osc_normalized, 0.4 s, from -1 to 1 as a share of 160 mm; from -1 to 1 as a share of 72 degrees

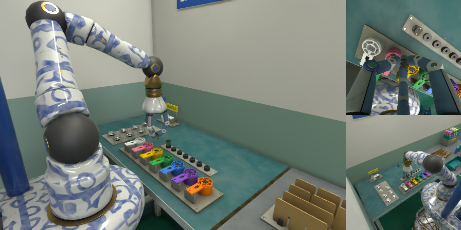R 384 148 87, 1 1 -100, 2 -100 -1, 13, tips 0 -14 146, 13 8 146, -12 7 146. Base. Camera -41 -468 416, 61 73 -32, 77 -64 -1

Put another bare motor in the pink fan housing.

[-0.152, 0.082, -0.039, -0.002, 0.001, 0.237, 1.00, 0.000, 0.000, 0.000, 0.000, 0.000, 0.000, 0.000, 0.000, 0.000, 0.000, 0.000, 0.000]
